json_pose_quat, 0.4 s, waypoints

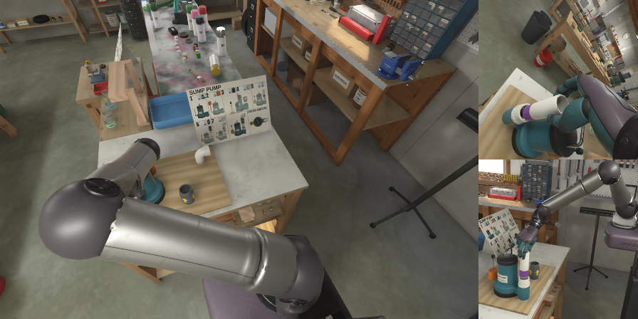R 513 363 1096, 22 8 -97, 11 99 11, 33, tips 17 22 124, 23 71 125, 5 70 125, -10 43 56, -22 41 51. Base. Camera 12 130 1765, 57 -22 -79, -36 -93 0
{"arm": {"position": [0.513, 0.363, 1.096], "rotation": [0.109, 0.060, 0.991, 0.048], "gripper": 0.033, "thumb": [0.017, 0.022, 0.124], "index": [0.023, 0.071, 0.125], "middle": [0.005, 0.070, 0.125], "ring": [-0.010, 0.043, 0.056], "little": [-0.022, 0.041, 0.051]}, "base": [0.000, 0.000, 0.000]}

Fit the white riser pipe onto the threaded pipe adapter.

{"arm": {"position": [0.514, 0.367, 1.093], "rotation": [0.110, 0.060, 0.991, 0.050], "gripper": 0.018, "thumb": [0.019, 0.067, 0.104], "index": [0.020, 0.047, 0.117], "middle": [0.005, 0.050, 0.117], "ring": [-0.010, 0.042, 0.056], "little": [-0.021, 0.041, 0.051]}}
